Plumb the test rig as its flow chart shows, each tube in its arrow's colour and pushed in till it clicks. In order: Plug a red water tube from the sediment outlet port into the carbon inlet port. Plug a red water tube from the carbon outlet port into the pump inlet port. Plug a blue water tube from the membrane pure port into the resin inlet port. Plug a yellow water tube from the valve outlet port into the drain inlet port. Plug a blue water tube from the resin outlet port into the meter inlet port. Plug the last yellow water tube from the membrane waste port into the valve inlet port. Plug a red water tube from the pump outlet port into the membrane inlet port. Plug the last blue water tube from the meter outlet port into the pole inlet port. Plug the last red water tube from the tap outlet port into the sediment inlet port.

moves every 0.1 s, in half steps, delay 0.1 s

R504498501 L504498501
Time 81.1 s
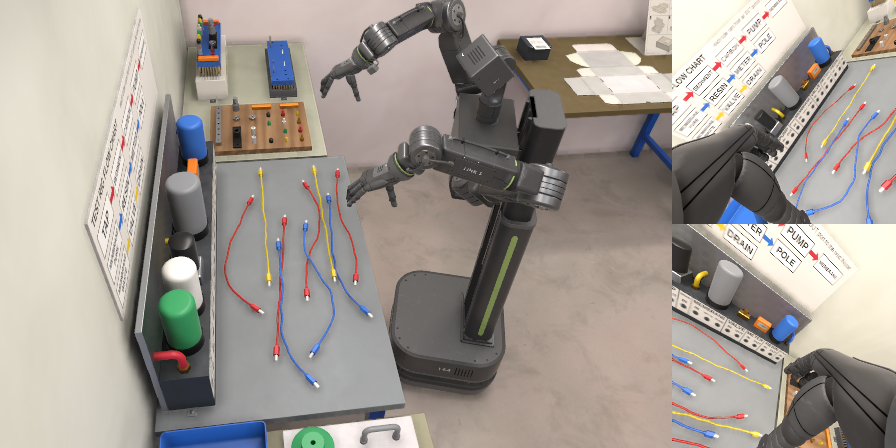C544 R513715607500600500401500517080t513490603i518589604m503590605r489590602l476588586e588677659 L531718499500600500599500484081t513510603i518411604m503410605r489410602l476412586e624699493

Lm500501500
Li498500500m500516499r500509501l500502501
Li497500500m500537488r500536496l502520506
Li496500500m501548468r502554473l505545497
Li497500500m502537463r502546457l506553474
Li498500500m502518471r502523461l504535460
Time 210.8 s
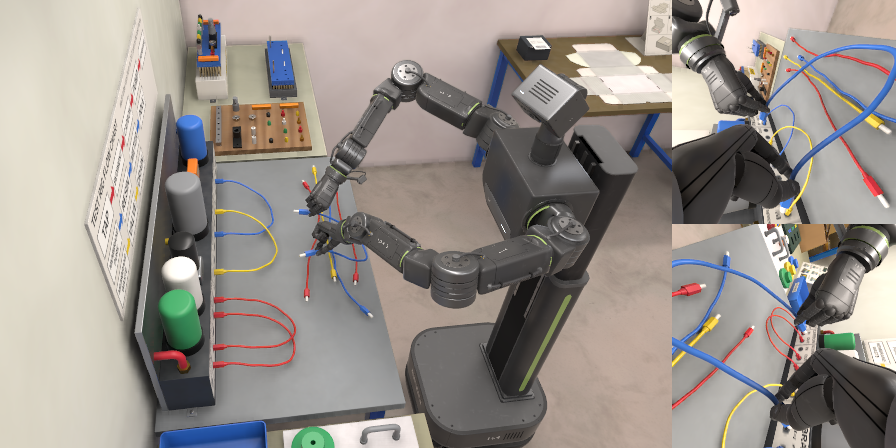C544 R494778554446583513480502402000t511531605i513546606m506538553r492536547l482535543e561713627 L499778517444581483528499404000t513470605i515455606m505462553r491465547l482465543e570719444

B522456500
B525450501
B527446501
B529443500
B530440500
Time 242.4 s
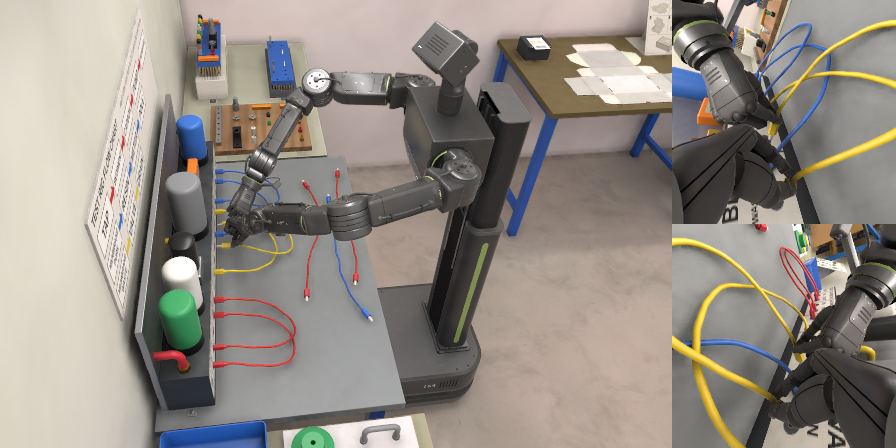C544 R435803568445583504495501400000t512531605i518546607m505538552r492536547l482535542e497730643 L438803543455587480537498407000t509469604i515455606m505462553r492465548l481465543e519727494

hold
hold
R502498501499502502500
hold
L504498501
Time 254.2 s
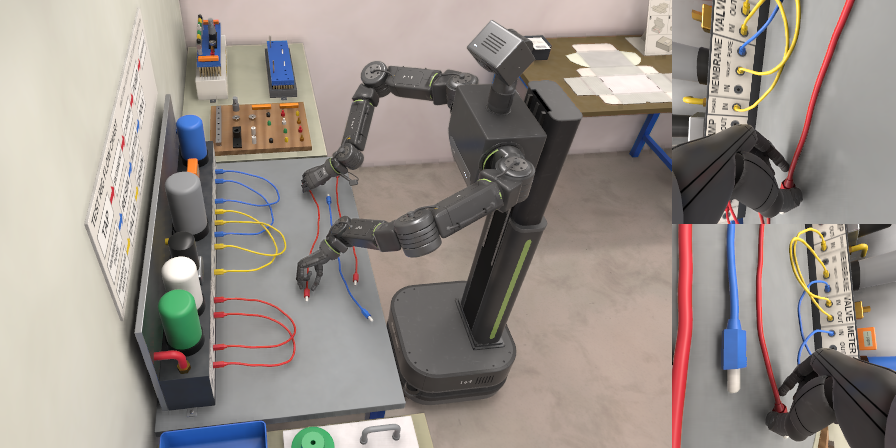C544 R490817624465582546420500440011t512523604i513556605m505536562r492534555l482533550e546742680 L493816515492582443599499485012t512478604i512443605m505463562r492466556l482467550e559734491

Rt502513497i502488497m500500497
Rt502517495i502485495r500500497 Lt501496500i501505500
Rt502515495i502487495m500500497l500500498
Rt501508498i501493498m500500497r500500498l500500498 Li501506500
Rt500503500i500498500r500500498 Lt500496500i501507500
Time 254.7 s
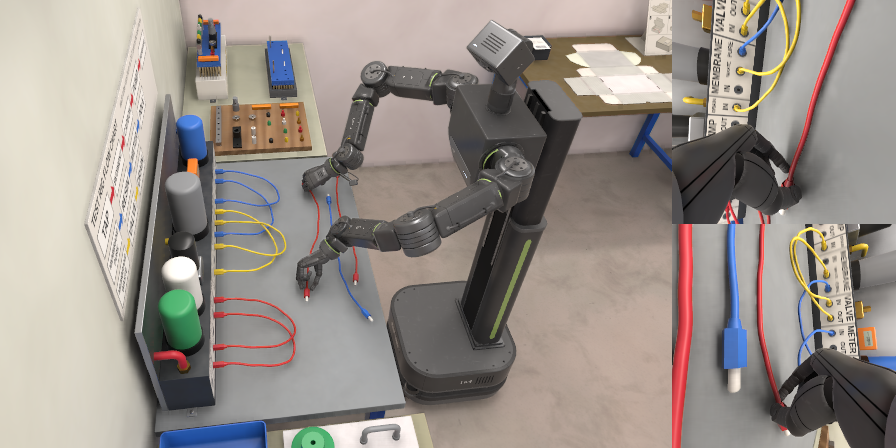C544 R490817624465582545420500440000t513532602i514548603m506536558r492534552l482533547e546742680 L493816515492582443599500485008t513475604i513445606m505463562r492466556l482467550e559734491

Rt501503499i501497499m500500497r500500498l500500498 Lt500496500i501507500
Rt501504499i501496499r500500498 Li501508499
Rt501505499i501495499m500500497r500500498l500500498 Lt500496500i501509499
Rr500500498 Lt500496500i501508499
Rm500501498r500501498l500501498 L503502499500500500500t500499500i501506499
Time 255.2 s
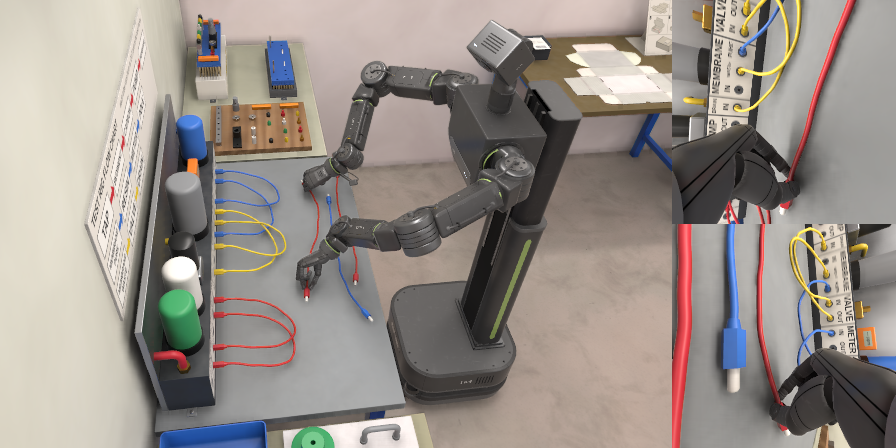C544 R490817624465582545420500440000t513531603i514548604m506536554r492534550l482533545e546742680 L493816515492582443599500485000t513470605i513452607m505463562r492466556l482467550e559734491

Rt501508498i501492498 Lt501491497i502512496m500500499r500500499l500500499
Rt501510496i501490496 Lt502482494i504520492m500500497r500500497l501500498
Rt502513495i502488495m500501500r500501499l500501499 Lt503476490i505524488
Rt501511496i501490496 Lm500500497l501500498
Rt501507498i501494498 Lm500500497r500500498l501500498
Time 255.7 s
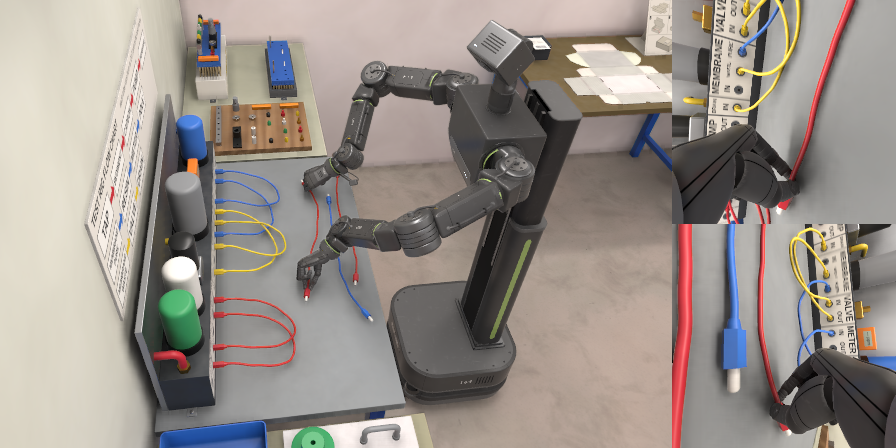C544 R490817624465582545420500439000t513532603i514548604m506538553r492535548l482535543e546742680 L493816516492582443599500485000t513470605i514455606m505463560r492466553l483467548e559734491

Rr499501499 Lr500500498
Lm500500497r500500498l500500498
R501496498 L503498499
R501490496 L502492501m500500498r500500498l500500498
R503476493 L500478504m500500498r500500498
R504458489 L501458509t501484494i503518492m500500498r500500498l500499498
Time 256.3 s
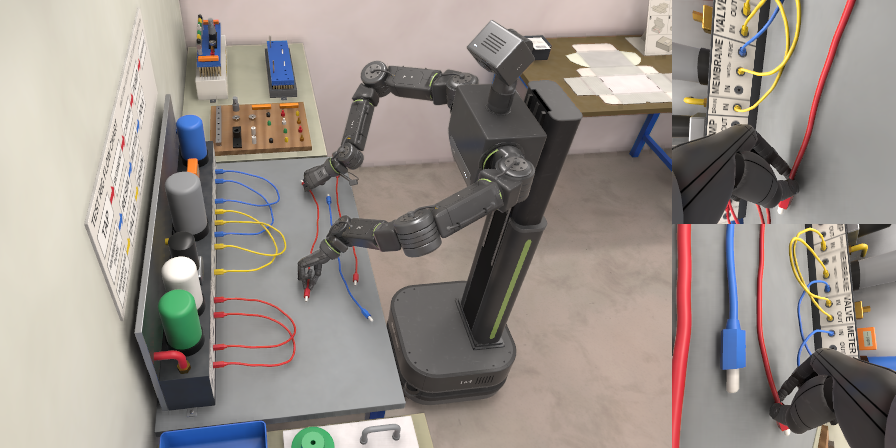C544 R490816624465582545420500439000t513532604i514548604m506538553r491536547l482535543e546742680 L493816516492582443599500485000t513469604i514454606m505463556r492466551l482467546e559734491

R505448487 L501448513t501489497i502513496m500500498r500499498
R505452487 L501450513m500499498
R504464491 L501464509l500499499
L500480504r499499499
hold
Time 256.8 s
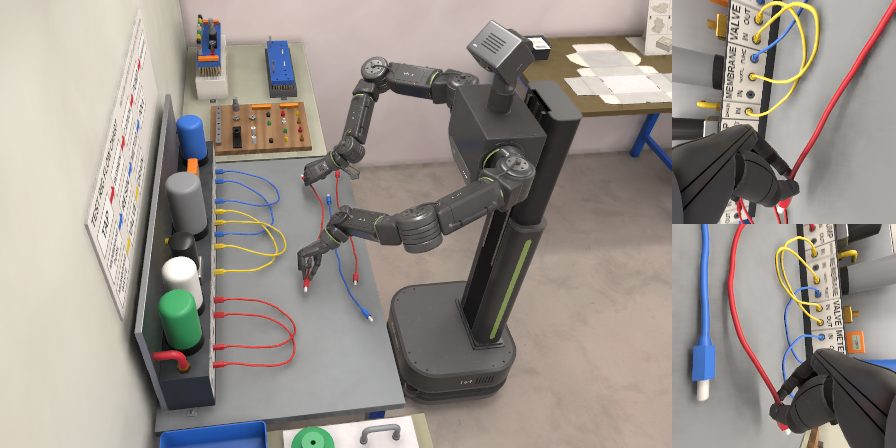C544 R490808622465582545420500439000t513532604i514548604m506538553r491536547l482535543e546739681 L493808518492582443599500485000t512470605i513454606m506462553r492466548l482466544e560730489

L502496501
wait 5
R500498500
hold
hold
hold
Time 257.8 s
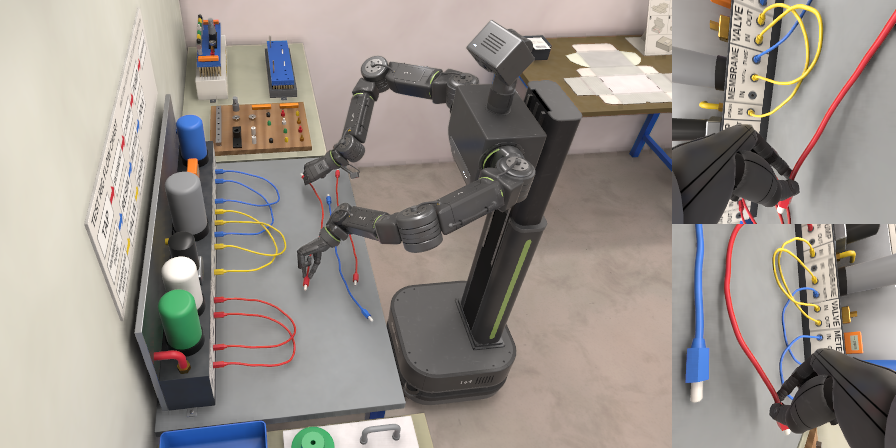C544 R490807621465582545420500439000t513532604i514548604m506538553r491536547l482535543e545738681 L492807518492582443599500485000t512469605i513454606m505462553r491465547l482466543e560729489

R502488494500498500500 L501488503500504500500
R500474489500496500500 L502472505500508500500e501480496
R500448478503490499500e497490497 L500448511500514500500e506462490
R499426465503484499500e490456494 L500426515501520498500e512450486
R499410454504478495500 L501410520499528493500e514442486
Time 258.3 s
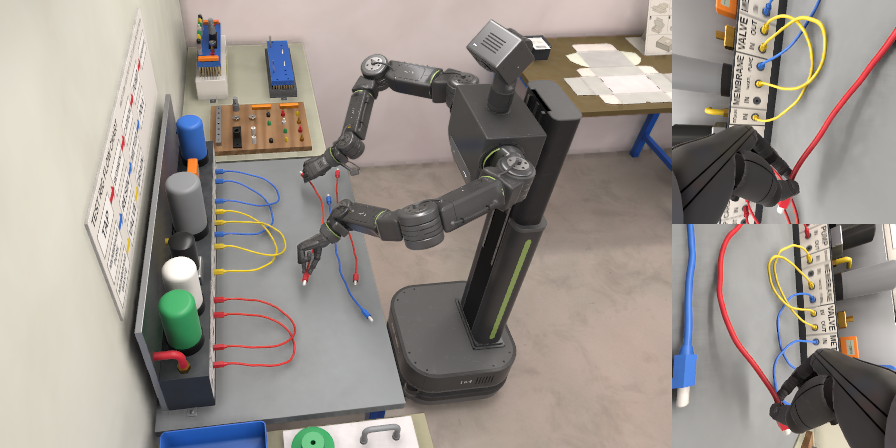C544 R490801619464582545423501437000t513532604i514548604m506538553r491536547l482535543e545737681 L492801519489582444598499480000t512469605i513454606m505462553r491465547l482466543e560726489

R497402443507472492500 L498402525497534490500e519434486
R497408438511470489500 L498408527497538486500t501487496i502515495r500499499l500499500
R497418432513468488500 L499420530496540483500
R495436431513466490500 L498436532494542483500t501488496i502514495
R496452429513466490500 L497452533493542484500
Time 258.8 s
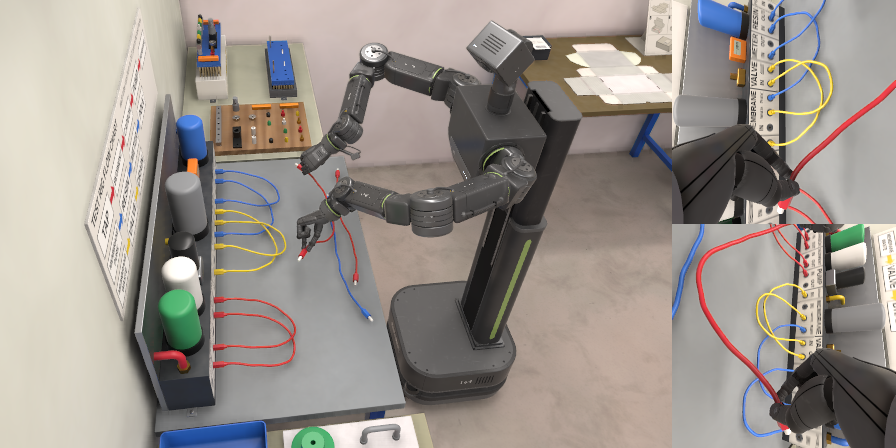C544 R489783606460581542438510423000t513532604i514548604m506538553r491536547l482535543e541725677 L491783525482582446589490456000t512470605i513455606m505462553r491464547l482465543e564713486

R496470429510466491500i501492498 L497468533494542487500
R497482428507466494500i501493498 L497482533495544491500
R495490427503464497500t501509497i501491497e481488451 L499492534498544495500e498490506
R497496428501464498500t502512496i502489496 L497494533499544497500t501486496i502514495
R496498429497464501500t502514495i502487495 L500496532504544500500t502484495i503516494
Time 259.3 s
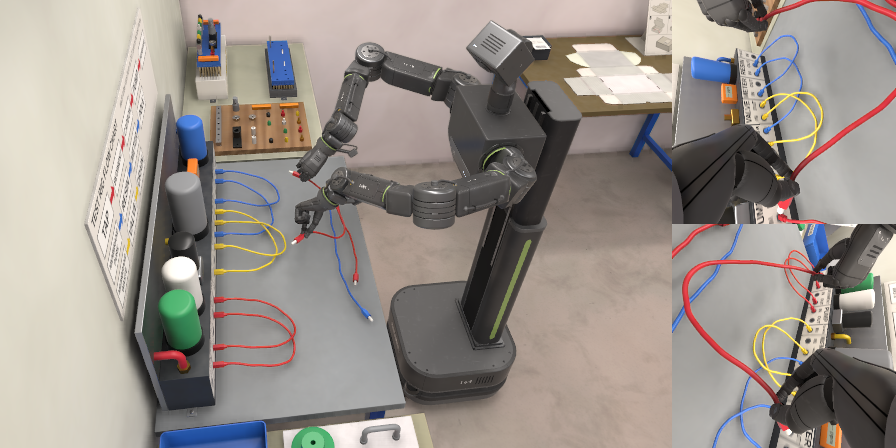C544 R487778591454581537460518410000t512531604i514547605m506538553r491536547l482535543e537719667 L490778532471582450570482431000t512470605i514455606m505462553r491464547l482465543e565708487

R497498432493466501500t502516494i503485494 L501498530507544503500t501486496i502514495
R496498434486466503500t502512496i502489496 L500500528513542505500t502484495i503516494
R496498436481466503500t501506498i501495498m500499502r500500502l501499501 L500500528517542507500t502482493i504519492
R496500440481468503500m500499503r500499503l501499503 L498500525519538507500t502480492i504521491
R498500447481472503500m500499504r500499503 L499500523519534507500t502478491i504523490
